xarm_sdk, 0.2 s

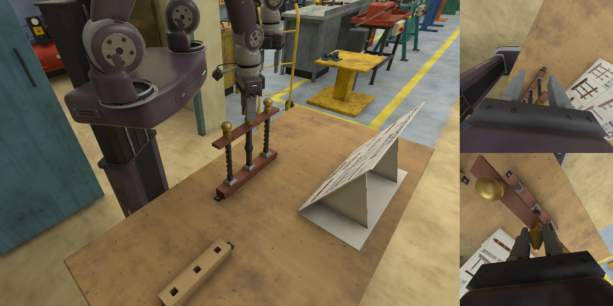R 297 34 254, 0 0 -100, -49 87 0, 29. L 330 283 314, 0 -1 -100, 98 -18 0, 48. Base. Camera 418 -660 629, -21 77 -60, 97 23 -5
right.set_servo_cartesian([296.8, 34.2, 254.4, -180.0, 0.1, -150.6])
right.set_gripper_position(262)
left.set_servo_cartesian([329.8, 282.6, 313.8, 179.9, 0.3, 79.6])
left.set_gripper_position(437)
base.move(0.0, 0.0, 0.0)

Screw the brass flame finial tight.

right.set_servo_cartesian([297.2, 34.1, 253.7, -180.1, 0.5, -177.6])
right.set_gripper_position(1)
left.set_servo_cartesian([330.0, 282.8, 313.7, 180.0, 0.3, 79.6])
base.move(0.1, -0.1, 0.0)
